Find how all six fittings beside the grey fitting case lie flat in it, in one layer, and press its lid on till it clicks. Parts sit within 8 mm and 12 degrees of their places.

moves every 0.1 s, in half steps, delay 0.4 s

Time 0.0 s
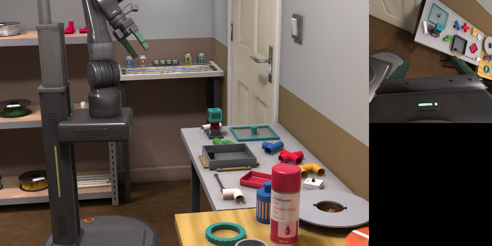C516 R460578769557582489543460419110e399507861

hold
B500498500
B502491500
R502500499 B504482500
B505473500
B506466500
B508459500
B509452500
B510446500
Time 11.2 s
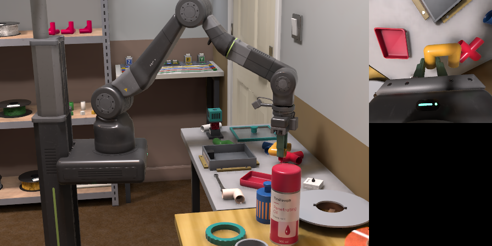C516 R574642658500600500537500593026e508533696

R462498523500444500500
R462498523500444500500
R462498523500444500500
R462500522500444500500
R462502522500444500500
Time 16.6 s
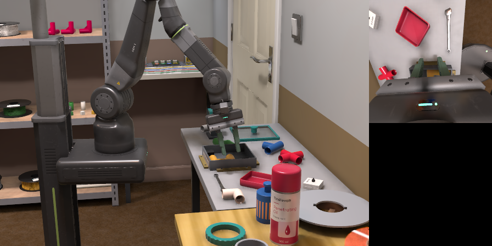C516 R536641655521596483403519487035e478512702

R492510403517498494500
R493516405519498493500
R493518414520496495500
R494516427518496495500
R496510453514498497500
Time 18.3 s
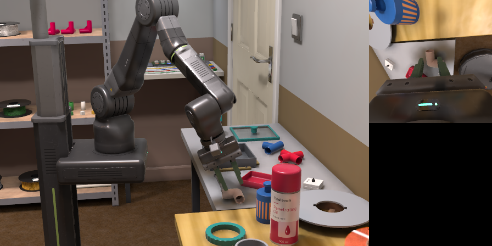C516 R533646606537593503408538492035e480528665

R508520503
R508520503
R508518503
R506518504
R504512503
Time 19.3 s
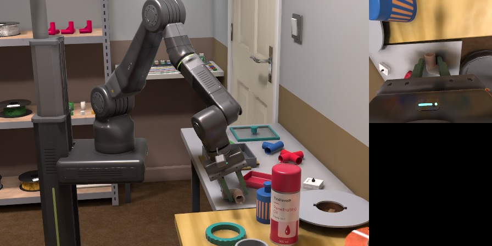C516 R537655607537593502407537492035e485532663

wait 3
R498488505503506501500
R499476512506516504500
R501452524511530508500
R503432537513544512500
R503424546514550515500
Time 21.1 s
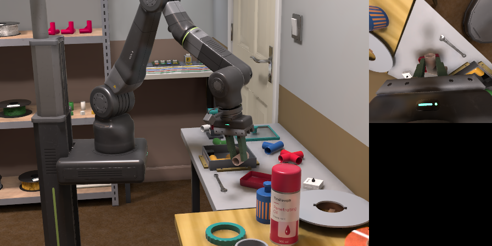C516 R539634627517599500430512571027e482519683

R505498549502556513500
R503498550500556513500
R503500550497556513500
R503502550496554511500
R503504550495554512500
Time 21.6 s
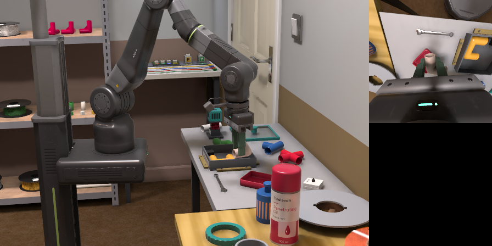C516 R540634640504600499475502597027e485518691

R503510550493556513500
R503516550493556513500
R502518548493556513500
R504518547490556512500
R505516549487554511500
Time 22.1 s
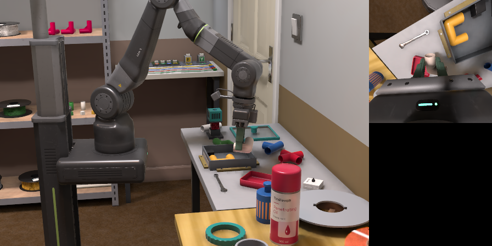C516 R541635653491600498527505596027e488518697

R503516550486554512500
R503516550486554512500
R502518548485554510500
R502518544483552511500
R502514539483548511500
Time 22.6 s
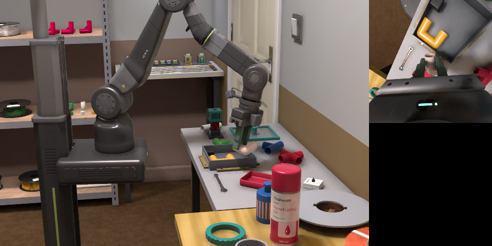C516 R543640667478597497570518569027e495521703

R501510529486536507500
R499506516491522504500
R498502505496510502500
hold
hold
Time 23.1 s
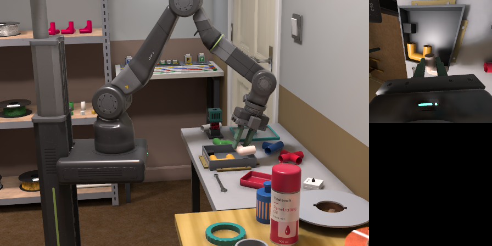C516 R544645679465594496591535523026e503526708

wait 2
R498502501499502498500
R497506499
R499512498
R500520500
R498522501
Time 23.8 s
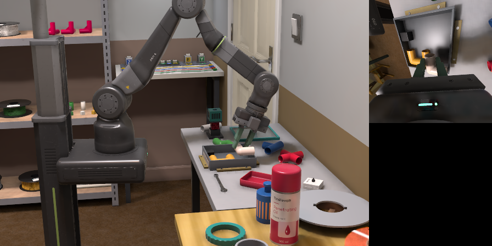C516 R544645681463593496592537513026e504527709

R498520501
R498516501
R498510501500500500510
R498504501500500500506
hold
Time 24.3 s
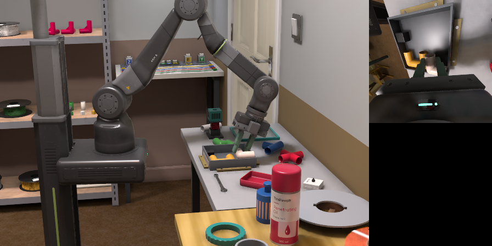C516 R544650681463593496592537512026e506529709

hold
hold
hold
hold
hold
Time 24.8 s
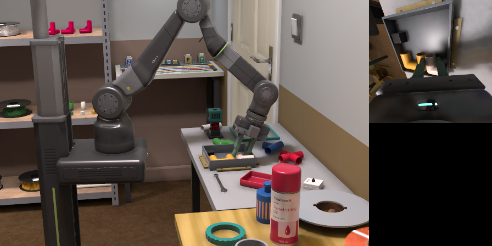C516 R544653681463593496592537512032e508530708

R498490501
R496478504501500497506
R491456518501496488500
R486440538503492479500
R479444564504490471500
R472460583504488469500
R470478596504486471500
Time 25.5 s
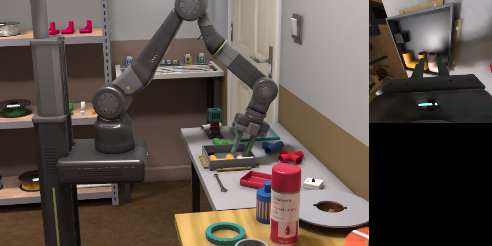C516 R544649682465594496593535512032e506529709

R467492599504486476500
R468504601504486482500
R469514598504486487500
R470532591503486492500
R474544578504488496500
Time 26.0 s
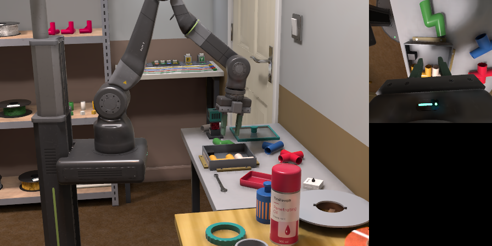C516 R537639702491600497597510524038e484513719

R484540553504492500500
R491526527503494501500
R494512510
R496502502
hold
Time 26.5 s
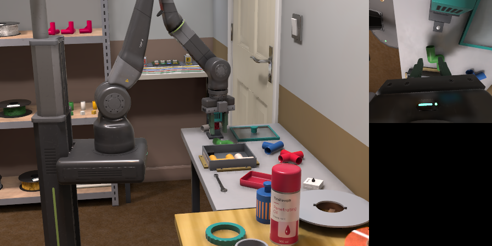C516 R529646726501600499593500536038e477511729

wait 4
R501500497
hold
hold
hold
R499502498
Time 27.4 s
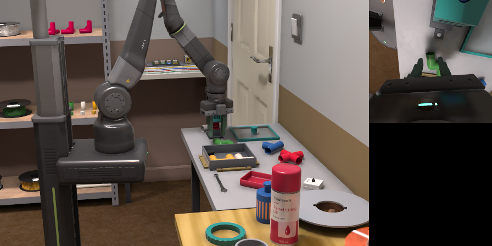C516 R529648728500600500593500537038e479512731

R499506498501502502500
R499514498
R499520498
R500524500
R498522501
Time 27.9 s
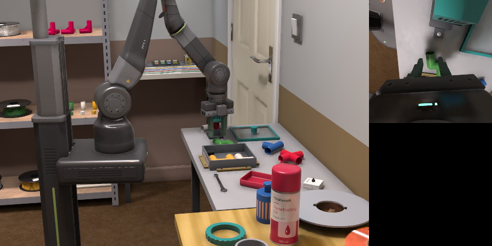C516 R529649728500600500593500537038e480512731

R498516501
R499508498500500500461
R499504498
hold
R498502501
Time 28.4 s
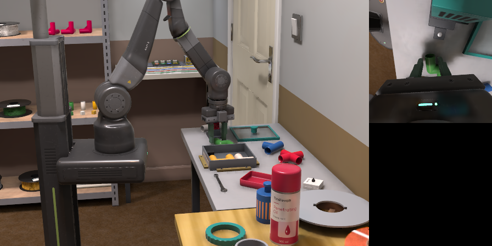C516 R529655728499600500593501537038e485515732

hold
hold
R498492496502494499500
R499480489502484499500
R502456477500470500500
R504438464497456499500
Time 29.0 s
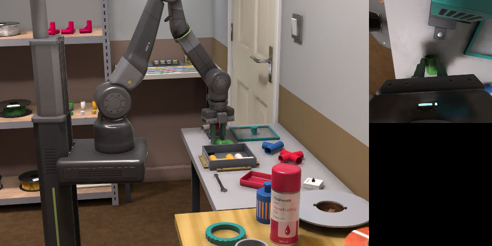C516 R529656728499600500593501537026e486516733

R506440454499450498500
R507454452500448500500
R508474449498446501500
R508490449497446499500
R507500452500446500500
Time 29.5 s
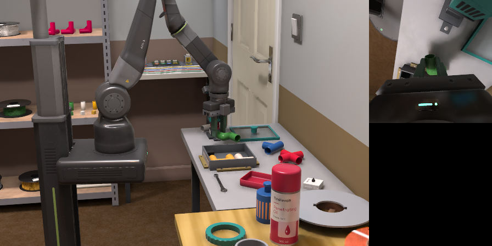C516 R530645722500600500580500560026e479512728

R507502452500446500500
R508508449497446499500
R506514450497446499500
R506520454500448500500
R505520462500452500500
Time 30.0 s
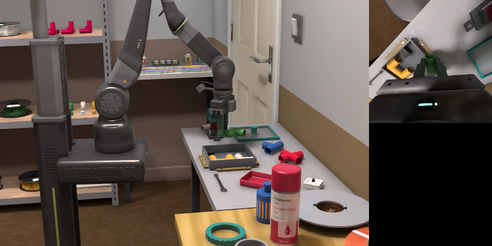C516 R533641708500600501540500592026e476510722

R503514474499464498500
R500508487499478498500
hold
hold
hold
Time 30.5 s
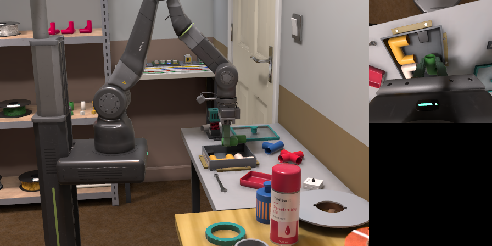C516 R535646696500600500494500600026e482513716

hold
R500498500
hold
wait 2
R498502501498500501500
R498504501
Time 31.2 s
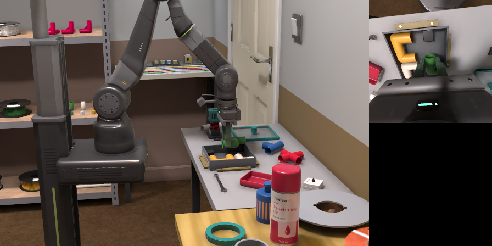C516 R535646695500600500487500599026e484513715

R498510501
R499516498
R499520498
R498520501
R498520501
R498518501
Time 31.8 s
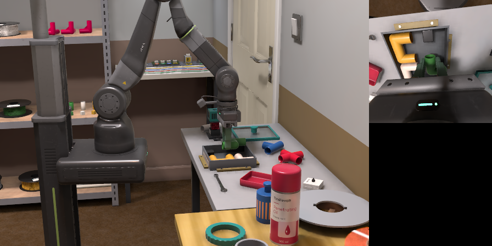C516 R535648695500600499487501599026e485514716

R498512501
R498506501500500500510
R497504499500500500506
hold
R498500501
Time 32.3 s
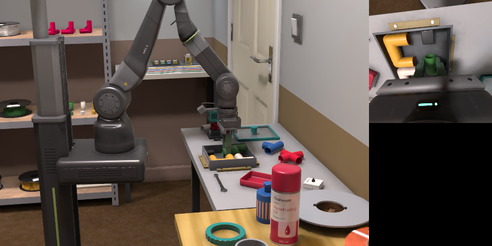C516 R535654695500600499487501599026e490517715

hold
hold
hold
hold
R498488501
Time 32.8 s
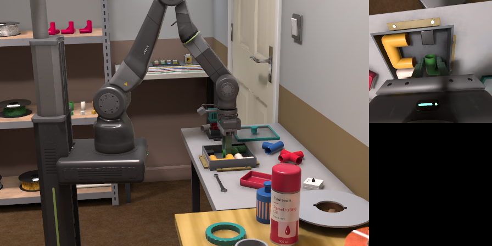C516 R535655695500600499487501599032e491517715

R498476501500500500540
R501458502499502498540
R506448504498506496540
R522460509496516496540
R540480513494526492540
R555492521494532487527
R562498525493534486500
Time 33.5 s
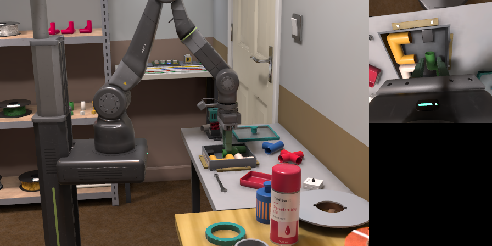C516 R536648695501600498489502599036e487515716

R566500525493534486500
R565500523495534485500
R565498523496534484500
R564498526496534484500
R564504526498534483500
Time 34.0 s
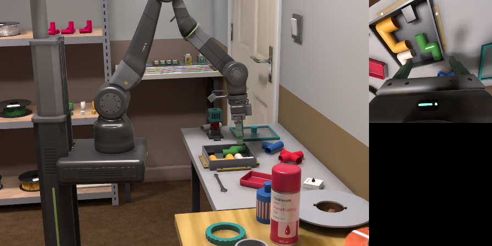C516 R549644700509599491516507598096e486514720

R564508524498534483500
R560510521498534483500
R552512519498530483500
R534508514500522487500
R517504507500512491500
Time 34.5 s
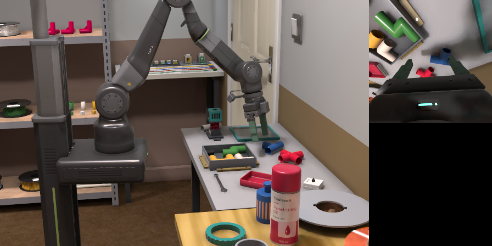C516 R568645707519597483548506588096e494519725

R505500502500506496500
hold
hold
hold
hold
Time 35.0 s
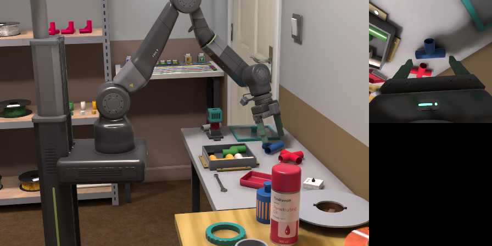C516 R578647711525594477565501576096e501525729

hold
hold
R497498499
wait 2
R499502498
R500506496
R502512495502500499500
R504518494
R503516496
R501508497500500500460
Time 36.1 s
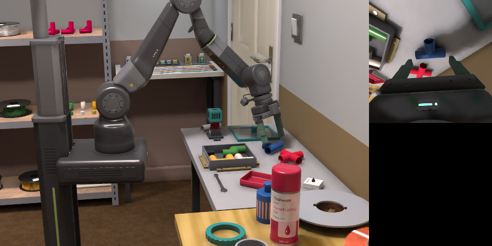C516 R578648710525594477566500575096e502525729

R500502500500500500460
R500502500499500498460
R498500501499500498460
R497500499500500500490
R497502499500500500490
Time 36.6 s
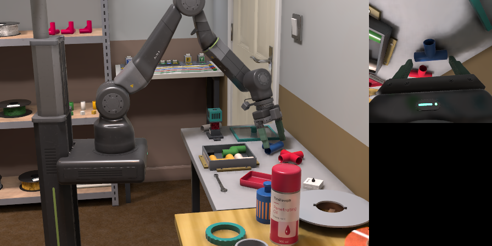C516 R579651709525594478566500575096e504527729

R497500499500500500490
hold
hold
hold
hold
hold
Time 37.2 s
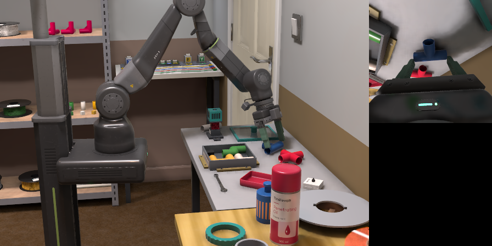C516 R579651709526594478566500575085e504527729

R496492497500496500500
R490480494500490500500
R479456486501480502500
R470438479502472504500
R461440472502468504500
R458452470501468502500
R458472470500466500500
R456488471500466500500
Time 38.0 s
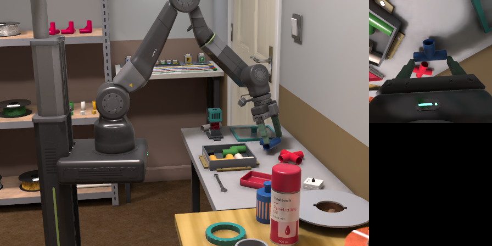C516 R576645707527594481557500582085e500524727

R456498471500466500500
R456500471500466500500
R456508471500466500500
R456514471499466498500
R460518473498466496500
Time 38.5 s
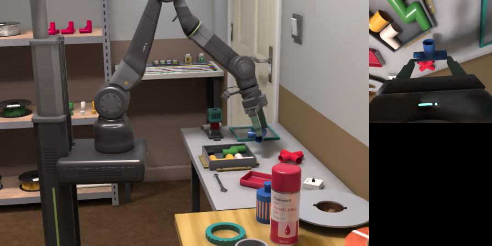C516 R565637699531595491528500596085e486515720

R466520477498468496500
R477514485499478498500
R487508491500486500500
hold
hold
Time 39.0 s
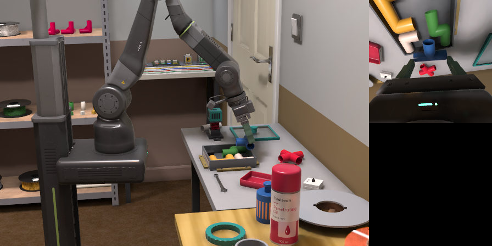C516 R554640691534594501496500600085e481512714

hold
hold
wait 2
R496502502
R496506502
R496514502
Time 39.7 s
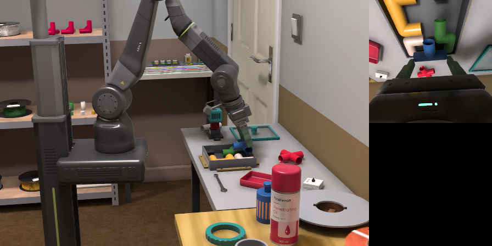C516 R552642689534594504487500599085e482513711

R498520501
R498522501
R497520499
R497514499
R498508501500498500510
R498506501500498500506
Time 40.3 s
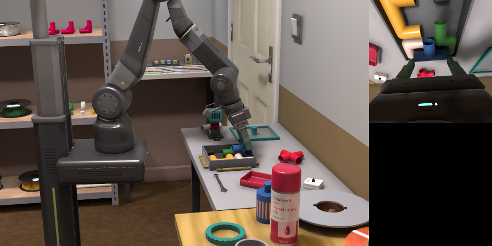C516 R552645690534594504487500599085e484514711

R498502501500500500500
hold
hold
hold
hold
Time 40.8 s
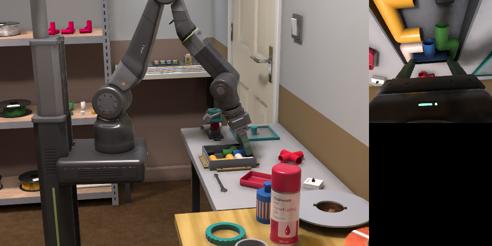C516 R552649690534594505487500599085e487516710

hold
R506488499500498500505
R521478498500492500500
R551466495500486500500
R579464492500480500500
R596476490500476500500
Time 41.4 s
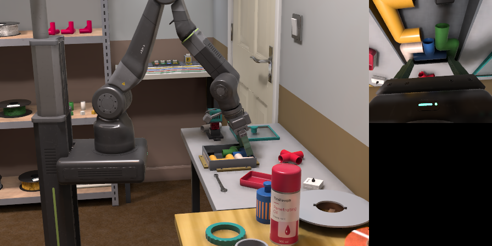C516 R552649690534594505487500599091e487516710

R602492489500476500500
R600510490500476500500
R588522492499478498500
R559524493499484498500
R530518496499490498500
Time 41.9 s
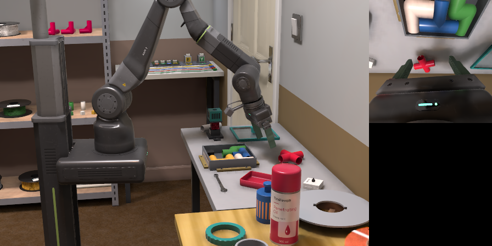C516 R571642688532594510470500595096e492518709

R509508500
hold
R498498501
hold
hold
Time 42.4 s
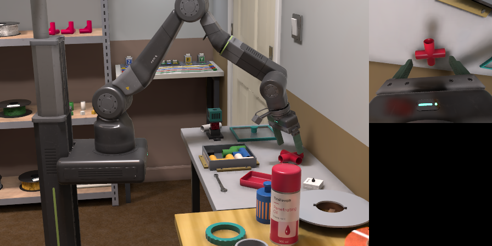C516 R588647686530594515455500590096e507529705

R501500502
R504504503
R504512504
R504518504
R504516503
R501508502502500499460
R499502503502500499460
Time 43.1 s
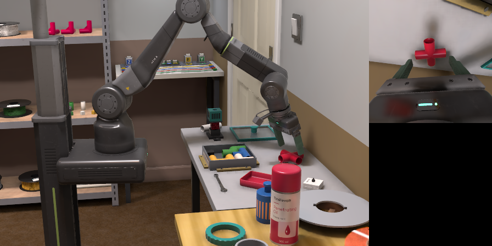C516 R589648686530594515456500590096e508530705

R499500503500500500460
hold
R498500501500500500460
R498500501500500500490
R498500501500500500490
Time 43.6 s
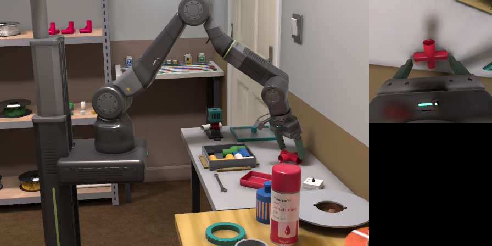C516 R590651687531594515456500590095e510532705

R498500501500500500490
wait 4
R498490501
R494478501
R480456501500504500500
R462440499500508500500
R436442501500512500500
R411458502498514501500
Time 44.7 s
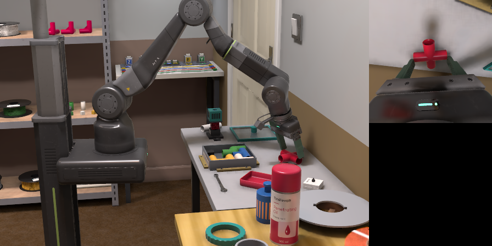C516 R590651687530594516456500590085e510532705

R400476501498514501500
R398492502500514500500
R398500502500514500500
R398500502500516500500
R396502503500516500500
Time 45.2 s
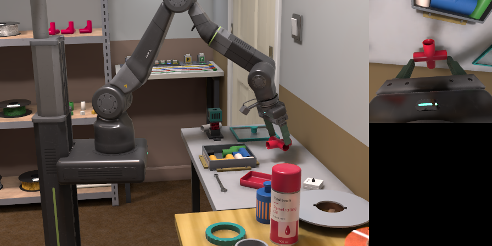C516 R577639687531594513463500593085e495520708

R396508503500514500500
R404514501500514500500
R420518500500514500500
R446514500500510500500
R471506501
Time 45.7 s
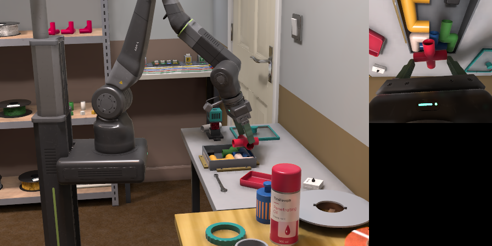C516 R549638687534594508477500597085e477511710

R489502501
hold
hold
R498498501500502500500
hold
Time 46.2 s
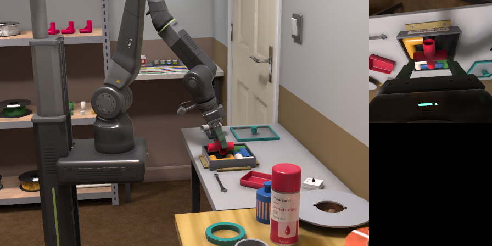C516 R530642687535594504487500599085e469508711

hold
R500500500
hold
hold
hold
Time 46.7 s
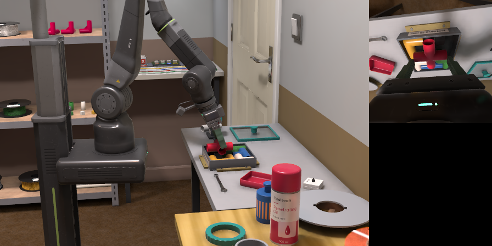C516 R530642687535594504488500599085e468507711

hold
R501500502
hold
R499498503
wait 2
R498502501
R497508499500498500500
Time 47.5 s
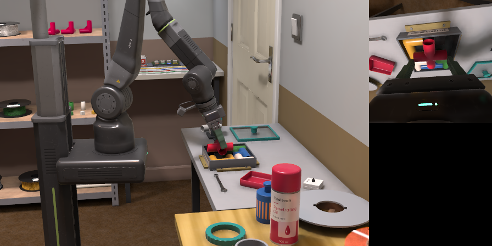C516 R530642687535594504488500599085e469508711

R497514499
R498520501
R498522501
R498522501
R498516501
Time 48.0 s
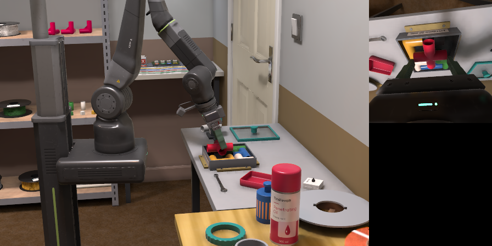C516 R530643687534594504487500599085e470508711

R500510500502500499510
R500504500502500499506
hold
hold
hold
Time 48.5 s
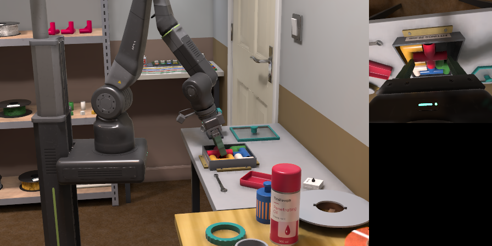C516 R530648687534594505487500599085e475510709

R498500501
hold
hold
hold
R498492505498494501500
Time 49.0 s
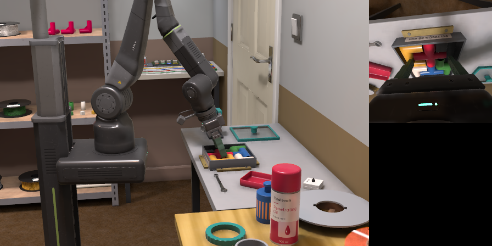C516 R530649687535594505487499599091e476510708

R498480514496488500505
R497460535490476498500
R497442555485462496500
R496432572483456497500
R496430581483454497500
R495430583483452497500
R495430583484452499500
